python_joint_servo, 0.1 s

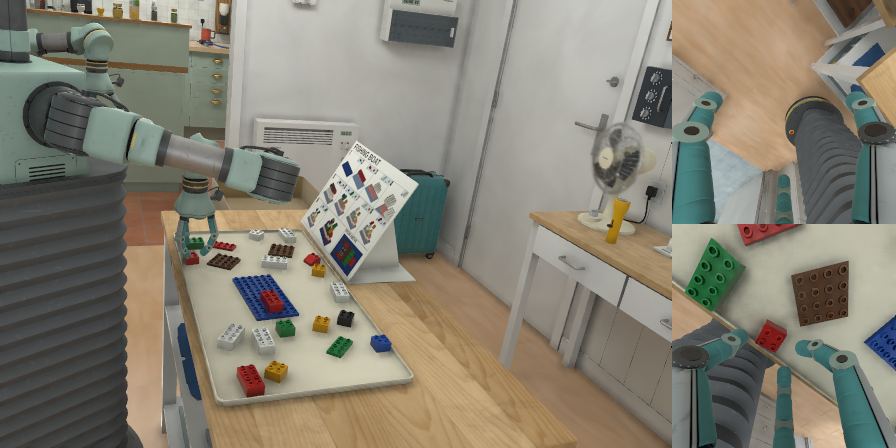R joints 75 45 -94 135 -141 106 -16, 339 -175 53, 0 0 -100, -28 -96 0, 51, tips 0 -53 147, 20 12 149, -20 12 149. L joints 105 72 -94 109 -124 122 -49, 417 408 229, 0 0 -100, 70 -71 0, 142, tips 0 82 147, 71 -41 147, -71 -41 147. Torso joints 363. Base. Camera -472 -1247 648, 73 58 -35, 65 -75 12
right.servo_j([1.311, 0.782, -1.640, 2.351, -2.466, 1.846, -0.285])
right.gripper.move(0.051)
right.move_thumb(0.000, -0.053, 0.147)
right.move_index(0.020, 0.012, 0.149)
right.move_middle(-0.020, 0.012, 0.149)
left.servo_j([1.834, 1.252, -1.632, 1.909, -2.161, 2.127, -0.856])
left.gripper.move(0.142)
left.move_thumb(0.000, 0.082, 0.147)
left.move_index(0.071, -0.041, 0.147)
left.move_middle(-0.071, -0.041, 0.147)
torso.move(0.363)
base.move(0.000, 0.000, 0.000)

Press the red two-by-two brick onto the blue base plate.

right.gripper.move(0.038)
right.move_index(0.011, 0.007, 0.147)
right.move_middle(-0.012, 0.008, 0.147)
